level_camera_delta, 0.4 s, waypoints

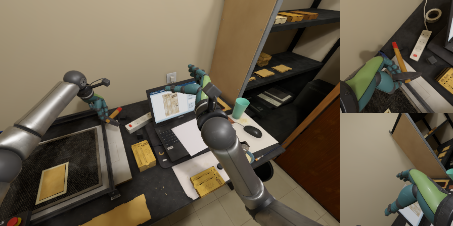R 34 228 407, -71 9 69, 66 -24 71, 96, tips 15 -12 123, 21 106 124, 4 106 125, -13 107 122, -28 104 102. L -331 491 504, 13 93 -34, 16 -36 -92, 18, tips 13 -29 124, 25 -62 125, 5 -62 125, -10 -43 56, -22 -42 51. Camera 697, 0 68 73, 100 0 0

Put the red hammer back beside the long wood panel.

R500500500 L486481491500503498484t507463483i496520492m500518491r500500500l500500500
